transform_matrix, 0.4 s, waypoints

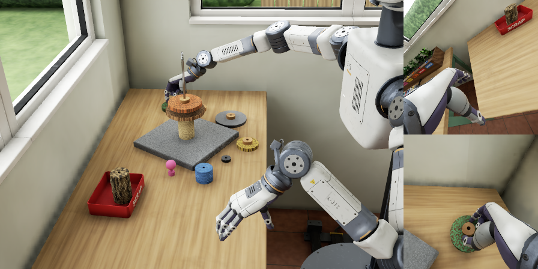R 627 -626 30, 27 39 -88, 81 -58 0, 23, tips 15 21 124, 15 73 125, 6 43 74, -10 41 66, -22 39 59. L 492 320 161, 0 0 -100, -100 0 0, 96, tips 15 12 123, 21 -106 124, 4 -106 125, -13 -107 122, -28 -104 102. Base. Camera 658 1204 958, -7 -86 -51, -99 10 -3
right matrix: 0.511 0.815 0.273 0.627 0.717 -0.580 0.387 -0.626 0.474 -0.002 -0.881 0.030; gripper: 0.023; thumb: 0.015 0.021 0.124; index: 0.015 0.073 0.125; middle: 0.006 0.043 0.074; ring: -0.010 0.041 0.066; little: -0.022 0.039 0.059
left matrix: 0.000 -1.000 0.000 0.492 -1.000 0.000 0.001 0.320 -0.001 0.000 -1.000 0.161; gripper: 0.096; thumb: 0.015 0.012 0.123; index: 0.021 -0.106 0.124; middle: 0.004 -0.106 0.125; ring: -0.013 -0.107 0.122; little: -0.028 -0.104 0.102
base: 0.000 0.000 0.000

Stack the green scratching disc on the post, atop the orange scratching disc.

right matrix: 0.512 0.814 0.274 0.628 0.718 -0.580 0.385 -0.627 0.473 0.000 -0.881 0.029; gripper: 0.001; thumb: 0.017 0.046 0.118; index: 0.018 0.049 0.119; middle: 0.006 0.043 0.071; ring: -0.010 0.041 0.063; little: -0.021 0.039 0.057
left matrix: 0.000 -1.000 0.000 0.492 -1.000 0.000 0.001 0.320 -0.001 0.000 -1.000 0.162
